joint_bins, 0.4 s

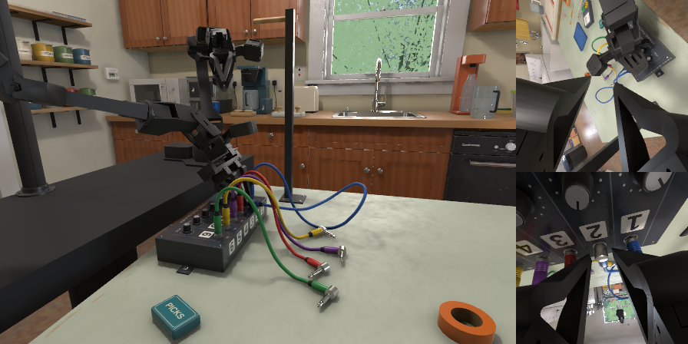R joints 69 51 52 -36 63 75, 387 65 67, 59 5 -80, -10 99 -1, 26. L joints 50 -25 119 8 35 75, 295 164 307, 44 -64 -63, -28 57 -77, 28. Camera 646 -494 295, -37 89 -27, 93 38 -2

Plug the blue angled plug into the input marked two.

129 125 131 128 130 128 99 128 128 128 128 128 128 108
